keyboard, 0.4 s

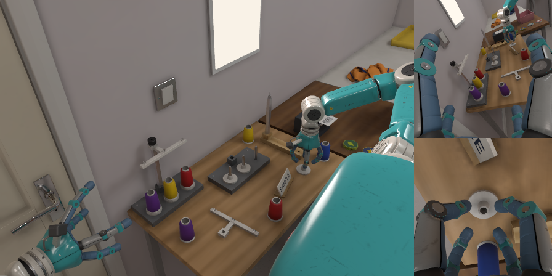R 313 771 923, 0 100 0, 22 0 97, 44, tips 0 -29 123, 29 0 123, 0 29 123, -29 0 123. L -234 496 442, 57 11 82, 79 -33 -51, 126, tips 0 73 123, 73 0 123, 0 -73 123, -73 0 123. Base. Camera 821, -3 58 82, 100 5 0

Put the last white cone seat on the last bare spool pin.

R> a2 f8 x9 thumb 0 5 0 index -5 0 1 middle 0 -4 0 ring 4 0 0
